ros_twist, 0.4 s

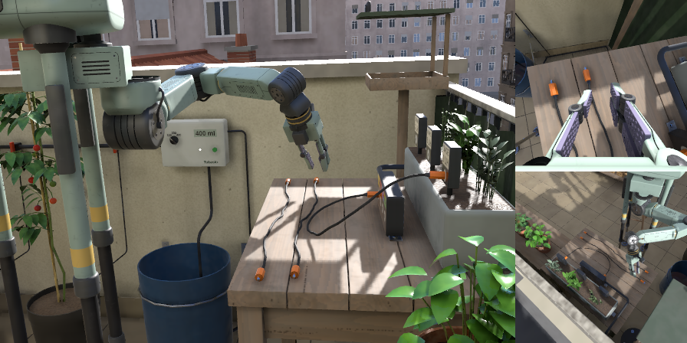R 680 106 78, 39 34 -86, 81 -56 14, 30. Base. Camera 315 -1188 401, 15 96 -25, 99 -17 -4

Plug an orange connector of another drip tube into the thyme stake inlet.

twist: {linear: {x: -0.009, y: 0.038, z: -0.015}, angular: {x: -0.09, y: 0.17, z: 0.19}}
gripper: {position: 0.030}
cmd_vel: {linear: {x: 0.000, y: 0.000}, angular: {z: 0.000}}
